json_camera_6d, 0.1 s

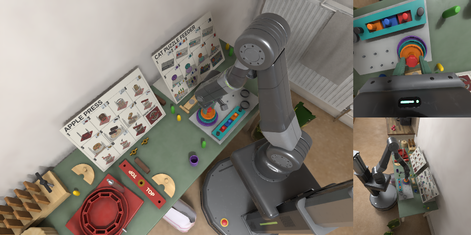R 155 -41 1102, 3 45 89, -79 56 -26, 37. Base. Camera 1068, -3 -45 -89
{"arm": {"position": [0.155, -0.041, 1.102], "rotation": [0.617, 0.693, -0.373, -0.786, 0.563, -0.255], "gripper": 0.037}, "base": [0.000, 0.000, 0.000]}

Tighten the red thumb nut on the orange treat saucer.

{"arm": {"position": [0.155, -0.041, 1.103], "rotation": [0.509, 0.760, -0.404, -0.860, 0.468, -0.204], "gripper": 0.000}, "base": [0.000, 0.000, 0.000]}
